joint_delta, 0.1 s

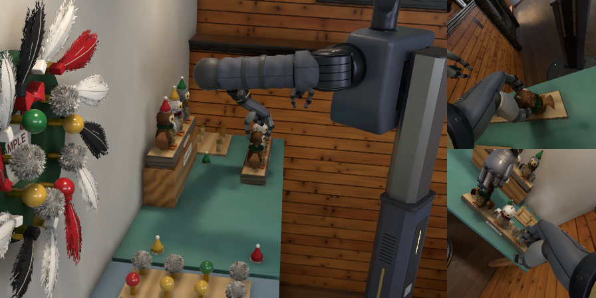R joints 64 74 -76 126 72 -49 10, 440 -219 208, 0 0 -100, 71 71 0, 14, tips 14 26 125, 15 68 125, 6 43 74, -10 41 66, -21 39 59. L joints 81 30 -101 92 120 -63 -78, 429 45 148, -2 1 -100, 62 79 0, 42, tips 15 -17 125, 24 -74 126, 6 -74 125, -10 -43 56, -22 -42 51. Torso joints 785. Base. Camera -634 1416 775, 62 -69 -37, -73 -68 5

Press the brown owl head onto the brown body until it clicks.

R500499500498501499499501t500501500i500500500m500500499r500500500l500500499 L495499498497498501497484t501480497i498511498m500509497r500500500l500500500 B500500500
